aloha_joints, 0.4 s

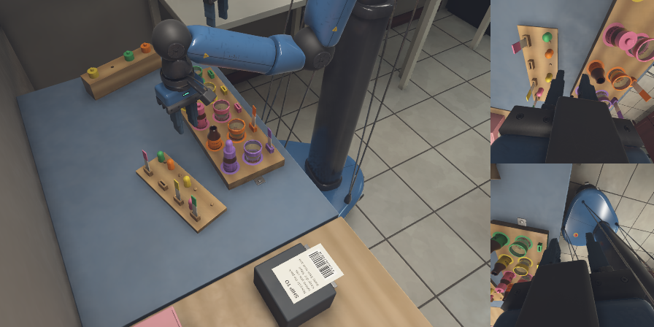R joints -11 -26 138 0 -112 69, 261 -180 144, 0 0 -100, -84 -54 0, 46. L joints -1 6 107 0 -113 -71, 460 210 132, 0 0 -100, -95 -32 0, 28. Torso joints 801. Base. Camera 555 880 792, -22 -60 -77, -94 34 0
[-0.014, 0.100, 1.865, 0.002, -1.967, -1.234, 0.30, -0.197, -0.450, 2.407, 0.000, -1.956, 1.196, 0.49, 0.801, 0.000, 0.000, 0.000]

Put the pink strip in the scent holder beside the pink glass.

[0.014, 0.330, 1.528, -0.001, -1.856, -1.178, 0.30, -0.197, -0.451, 2.408, 0.000, -1.956, 1.196, 0.49, 0.801, 0.000, 0.000, 0.000]
